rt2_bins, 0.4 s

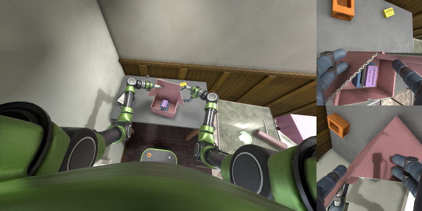R 607 -145 237, 24 61 -75, -74 -39 -55, 75, tips 0 -47 146, 12 45 147, -12 45 147. L 649 87 229, 40 -48 -78, -12 -87 48, 73, tips 0 47 145, 12 -45 147, -12 -43 147. Base. Camera 99 7 975, 46 5 -89, 11 -99 0

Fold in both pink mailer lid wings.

0 109 159 116 131 142 115 103 128 128 128 128 128 128 128 128 128 103 114 123 122 99 125 107 128 128 128 128 128 128 128 127 128 128 128 128
